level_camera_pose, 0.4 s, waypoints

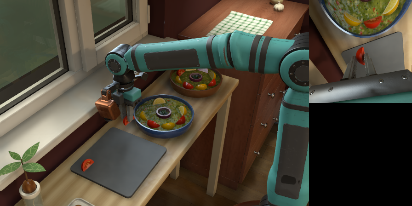R -95 789 987, 3 100 -3, 80 -5 -59, 21. Camera 885, 0 60 80, 100 0 0
R476697497503600497580495441021

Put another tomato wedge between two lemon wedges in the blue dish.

R488699522498600501584503446019
